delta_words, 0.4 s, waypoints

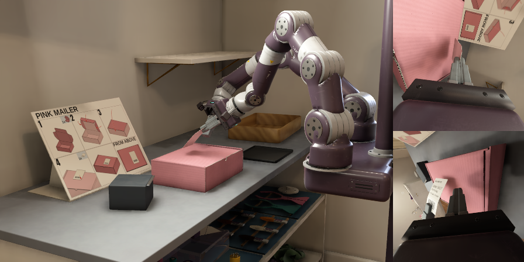R 37 366 1812, -36 71 -60, 36 70 62, 0. L 30 322 1690, -72 57 39, -50 -82 28, 0. Base. Camera 1303, 0 19 98, 100 0 0

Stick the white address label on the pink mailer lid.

R right 0 L right 2 away 4 tipaway 0 close 1 B500500500
